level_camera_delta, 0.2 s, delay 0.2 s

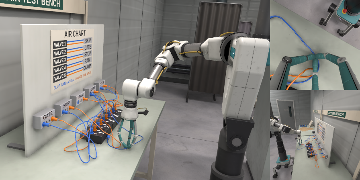R 8 593 1146, 0 100 0, -26 0 -97, 0, tips 0 -5 201, 6 3 202, -5 3 201. Base. Camera 607, 2 26 97, 100 -7 0

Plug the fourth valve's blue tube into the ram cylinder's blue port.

R500503501500500500537t500524489i471483484m529483484 B500500500
